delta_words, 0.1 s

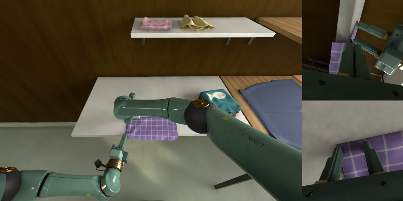R -109 567 379, 0 93 38, 100 0 0, 36. L -132 573 267, 14 14 98, 1 -99 14, 2. Base. Head 0 48. Camera 1347, 0 74 67, 100 0 0

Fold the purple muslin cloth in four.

R down 2 L right 0 open 2 B500500500
